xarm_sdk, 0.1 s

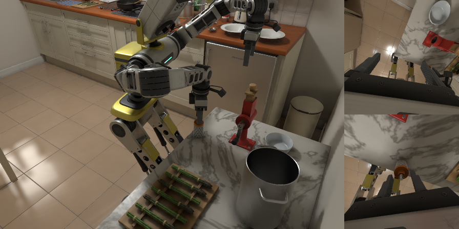R 315 -124 903, 0 0 -100, 40 -91 0, 46. L 445 106 1104, 0 0 -100, 0 -100 0, 110. Base. Camera 586 -954 1539, -35 73 -58, 91 42 -1
right.set_servo_cartesian([314.9, -123.7, 902.7, 180.0, 0.0, 23.9])
right.set_gripper_position(358)
left.set_servo_cartesian([444.8, 106.0, 1104.2, -180.0, 0.0, 0.0])
left.set_gripper_position(850)
base.move(0.0, 0.0, 0.0)

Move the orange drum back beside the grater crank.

right.set_servo_cartesian([315.1, -123.6, 895.3, 180.0, -0.1, 23.9])
left.set_servo_cartesian([444.8, 106.1, 1103.8, -180.0, 0.0, 0.0])
